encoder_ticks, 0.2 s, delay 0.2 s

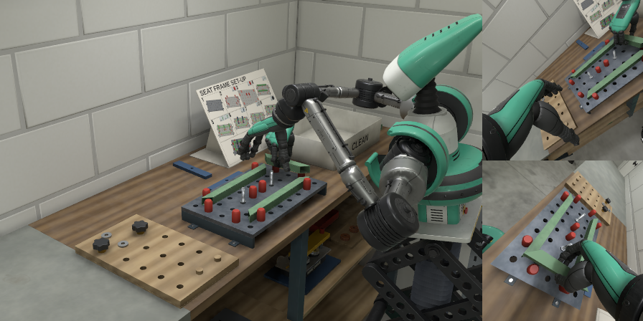R joints 99 29 -81 96 97 -74 -16, 478 14 103, -3 -19 -98, 13 97 -19, 20, tips 14 31 124, 23 66 125, 6 66 125, -10 42 56, -22 42 51. L joints 127 103 -74 124 103 -91 10, 359 382 270, 0 0 -100, -97 24 0, 96, tips 15 12 123, 21 -106 124, 4 -106 125, -13 -107 122, -28 -104 102. Torso joints 201. Base. Camera -186 1499 804, 45 -80 -40, -87 -49 1
3174,2381,1130,3141,3155,1207,1866,20,14,31,124,23,66,125,6,66,125,-10,42,56,-22,42,51,3490,3221,1207,3453,3225,1011,2164,96,15,12,123,21,-106,124,4,-106,125,-13,-107,122,-28,-104,102,201,0,0,2048

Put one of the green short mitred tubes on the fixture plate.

3163,2383,1124,3144,3146,1217,1865,5,17,56,114,21,52,121,5,53,119,-11,42,56,-21,41,51,3491,3222,1207,3454,3225,1011,2164,96,15,12,123,21,-106,124,4,-106,125,-13,-107,122,-28,-104,102,201,0,0,2048
